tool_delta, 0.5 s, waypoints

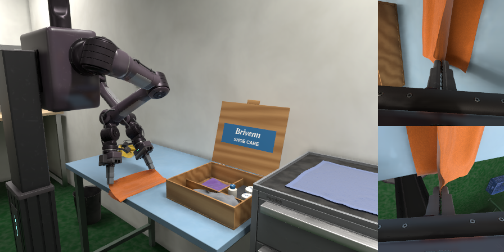R -339 473 1074, 7 89 -45, 74 -35 -57, 2. L -186 473 1240, 46 77 -44, -56 64 53, 2. Base. Camera 523, 0 21 98, 100 0 0

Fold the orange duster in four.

R506474513488501500499 L500530507513499500498 B500500500
